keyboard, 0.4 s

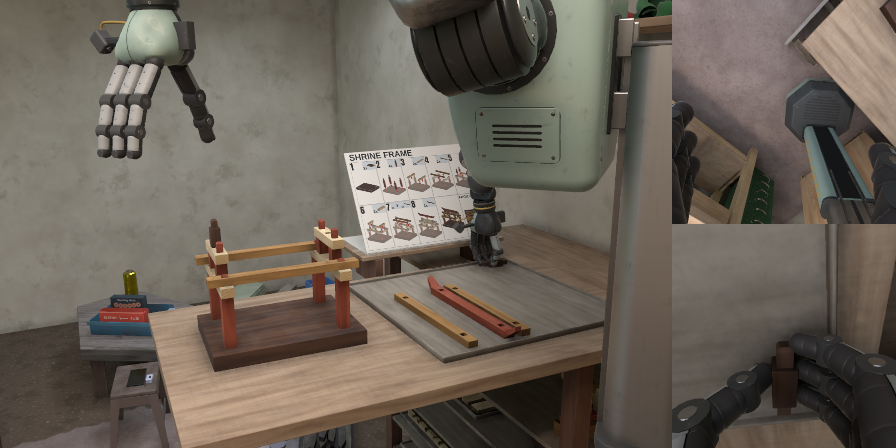R 417 532 1663, 14 99 5, -32 -1 95, 15, tips 0 -16 144, 23 13 146, 0 16 147, -23 15 146. L -209 73 758, 0 100 0, 48 0 88, 126, tips 0 76 145, 23 -74 147, 0 -74 147, -23 -74 147. Base. Camera 559, -1 24 97, 100 3 0

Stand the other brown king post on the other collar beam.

R> a3 r22 s2 x14
